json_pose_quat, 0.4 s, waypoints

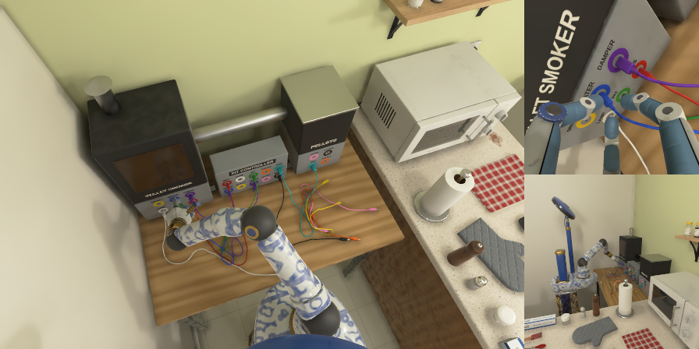R 615 333 153, 77 -3 -64, -64 4 -77, 24, tips 0 -20 147, 18 10 147, -18 10 146. Base. Camera 9 180 1335, 47 -15 -87, -32 -95 -1
{"arm": {"position": [0.615, 0.333, 0.153], "rotation": [0.294, -0.624, 0.657, -0.303], "gripper": 0.024, "thumb": [0.000, -0.020, 0.147], "index": [0.018, 0.010, 0.147], "middle": [-0.018, 0.010, 0.146]}, "base": [0.000, 0.000, 0.000]}

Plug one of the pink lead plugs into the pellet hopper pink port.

{"arm": {"position": [0.567, 0.179, 0.163], "rotation": [0.228, -0.484, 0.767, -0.356], "thumb": [0.000, -0.020, 0.146], "index": [0.017, 0.010, 0.147], "middle": [-0.017, 0.010, 0.146]}}
